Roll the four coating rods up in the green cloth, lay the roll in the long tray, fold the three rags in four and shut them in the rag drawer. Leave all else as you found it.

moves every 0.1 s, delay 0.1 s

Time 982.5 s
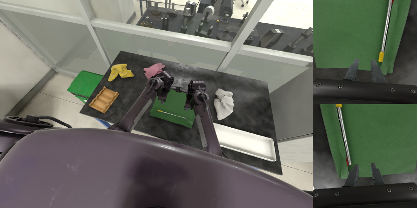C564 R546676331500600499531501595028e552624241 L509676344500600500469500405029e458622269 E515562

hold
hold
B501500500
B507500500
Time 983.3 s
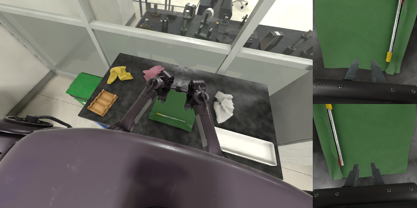C563 R547676333500600500531500595028e552624241 L509676345500600500469500405029e459622270 E515562

B529500500
B519500500
hold
hold
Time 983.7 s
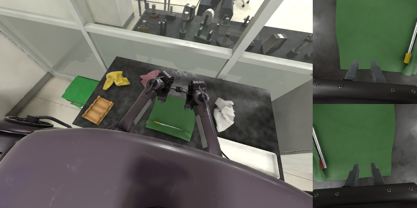C564 R546676330500600499531501595028e551624238 L508676342500600500469500405029e458622266 E515562

hold
hold
hold
hold
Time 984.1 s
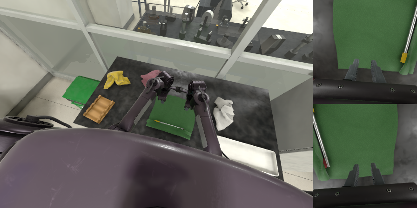C564 R547676332500600500531500595028e552624242 L509676344500600500469500405029e459622270 E515562

hold
hold
hold
hold
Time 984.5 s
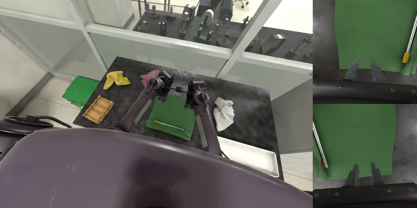C564 R546676331500600500531500595028e552624240 L509676344500600500469500405029e458622269 E515562

R502501503 L501501504
R504504509 L503504509
R507508516 L506508516
R510511522 L508511522
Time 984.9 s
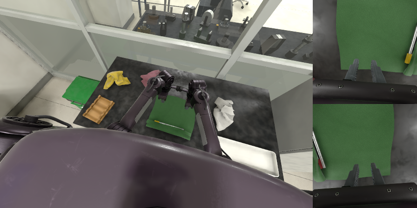C564 R548678334500600500531500595028e552623243 L510677347500600500469500405029e459622272 E515562

R511513524 L509513524
R510513523 L508514523
R508513517 L506513518
R505512511 L503512511
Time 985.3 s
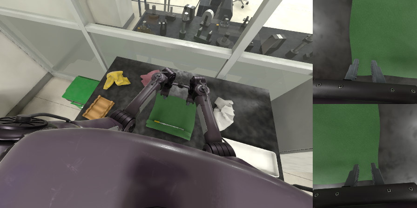C564 R553685345500600499531501595028e552618255 L514685358500600500469499405029e463614284 E515562

R503511506 L501511505
R501510503 L501510503
R500509501 L500509501
R500507500 L500507500
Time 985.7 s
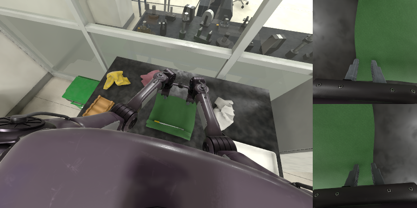C564 R554690348500600500531500595028e553615259 L515690360500600500469500405029e465612288 E515562

R500505499 L499505499
R500502499 L500502499
hold
hold
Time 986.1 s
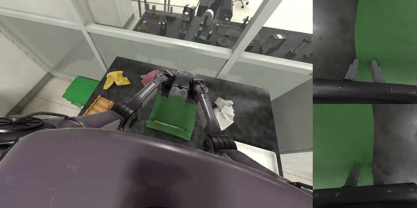C564 R554691348500600500531500595028e553615259 L515692360500600500469500405029e465611289 E515562

hold
L499499499
R500500499
R500502498 L499501499
R499503498 L499502498
R499504498 L499502498
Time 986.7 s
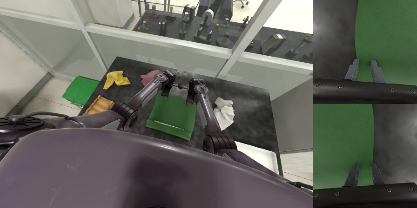C564 R554692348500600500531500595028e553615259 L515692360500600500469500405029e465611289 E515562

R500504499 L499502498
R500504498
hold
R500503498 L500501499
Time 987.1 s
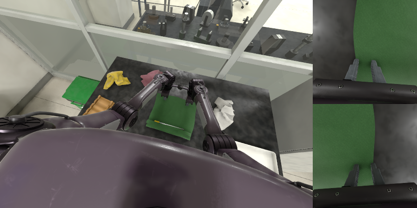C564 R554693348500600500531500595028e553615260 L515693361500600500469500405029e466611290 E515562

R500502498500500500497 L500501499500500500497
hold
R500502497500500500494 L499501498500500500493
R499502496 L499502497
R499502496500500500495 L499502497500500500490
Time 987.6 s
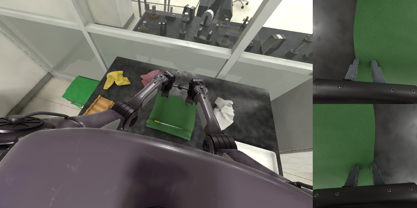C564 R554693348500600500531500595023e553615260 L515693361500600500469500405029e465611289 E515562

L499501496
R500503497499500500497 L498501496500500500496
R500502496 L498502497
R500502496500500500496 L499502497499500500496
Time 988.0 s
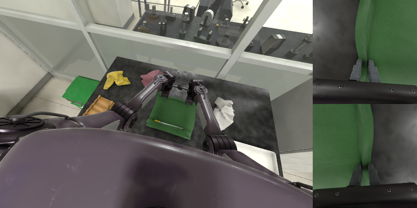C564 R553693348500600500531500595015e553615259 L515693360500600501469501405015e465612289 E515562

R500502496
R500502496500500500497 L498502496500500500497
R500503496
R500503496499500500497 L498502496500500500497
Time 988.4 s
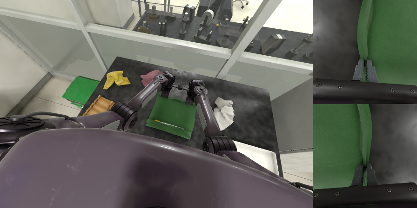C564 R553693347500600501530499595008e553616258 L514693359500600500469501405007e465612288 E515562

R500502495
L499502497
R500503496 L498502496
hold
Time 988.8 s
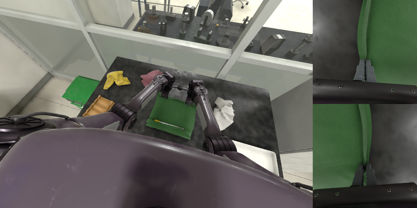C564 R553693347500600500530500595006e553616258 L514693359501600501469501405002e464613287 E515562

R500503496
hold
hold
hold
L499503497
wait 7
R500502496 L498501497
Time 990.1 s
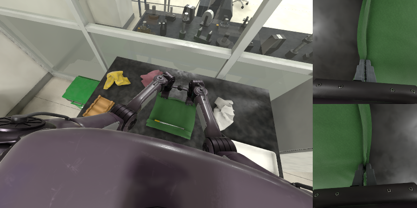C564 R553693347500600501530500595006e553616258 L514693359500600501469501405002e464613287 E515562

R500501496500501500500 L498500496
R500497495501501499500 L498496495501500500500
R500493494502500499500 L497492494502500500500
R499487492503500499500 L497487493503500500500
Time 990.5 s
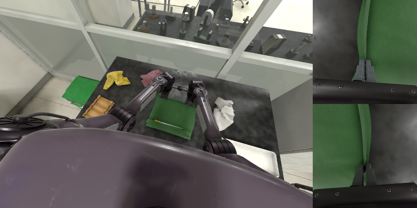C564 R553692345501600501531498595006e553617255 L514692357500600502469502405002e463614285 E515562

R497484490504500499500 L497484490504500499500
R497482488505500499500 L496482487505500499500
R496480485505500499500 L494480485505500499500
R494478482505500498500 L494478482505500499500
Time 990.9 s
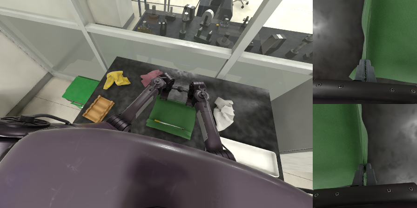C564 R552685341502600508531491595006e553621247 L512685353502600508469508405002e458619278 E515562

R493477479505500498500 L493477479505500499500
R493478477505500499500 L493478477505500498500
R493479476505500499500 L492479477505500499500
R492482476504500499500 L492482476504500499500
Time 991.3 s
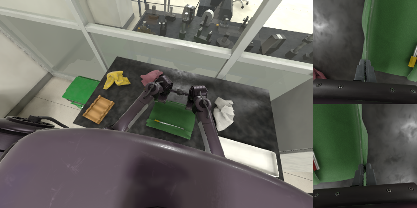C564 R548674331504598518531482593006e557626231 L509674343504598517470518406002e449625265 E515562

R492485476503500499500 L492485475503500499500
R492487474 L492486474
R491487472501500500500 L491487473501500500500
R490488471501500500500 L491488471501500500500
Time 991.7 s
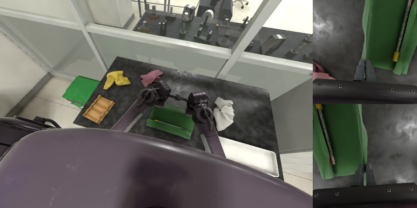C564 R545668321505598521530479593006e560626223 L506668333505598520470521407002e443626258 E515562

R490489470501500499500 L490489469501500500500
R490491469 L490492469501500500500
R490494469501500500500 L490494470
R490497469500500500500 L490496470
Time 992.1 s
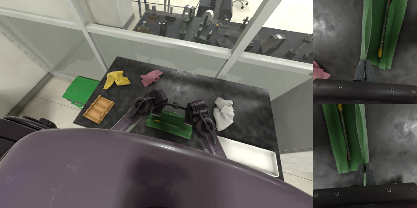C564 R541664308506597523530477592006e566625213 L502664320505597522470523407002e435626249 E515562

R490499469 L490499468
R489500468499500500500 L489500468499500500500
R489500468499500501500 L489500468
R489500468498500501500 L490499468499500501500
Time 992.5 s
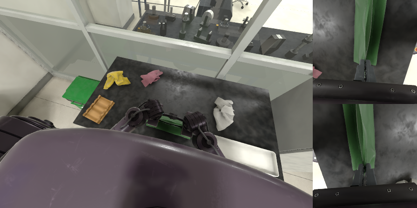C564 R536664294506597522530477592006e575622204 L497663306506597522470522407002e425624242 E515562

R489499468e521490493 L490499468498500501500
R490500470498500500500e521490496 L490500470498500500500
R491501472497500501500e514491495 L491502471497500500500
R490505472496500501500e508493492 L491505471496500501500
